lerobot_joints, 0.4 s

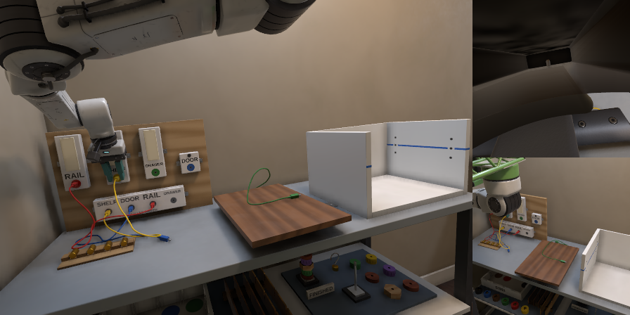R joints -80 81 102 75 -90 -52 12, 843 339 175, 42 -4 -91, -10 -99 0, 26. Torso joints 557. Base. Camera -5 231 305, 92 -36 -14, -37 -92 -10
{"j1.pos": -80.3, "j2.pos": 81.4, "j3.pos": 102.0, "j4.pos": 74.8, "j5.pos": -89.9, "j6.pos": -51.7, "j7.pos": 12.0, "grip.pos": 27, "t1.pos": 556.7, "forward.pos": 0.0, "left.pos": 0.0, "turn_left.pos": 0.0}

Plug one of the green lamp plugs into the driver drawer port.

{"j1.pos": -81.1, "j2.pos": 82.1, "j3.pos": 101.6, "j4.pos": 76.2, "j5.pos": -89.9, "j6.pos": -52.3, "j7.pos": 11.4, "grip.pos": 27, "t1.pos": 556.7, "forward.pos": 0.3, "left.pos": 0.1, "turn_left.pos": 0.0}
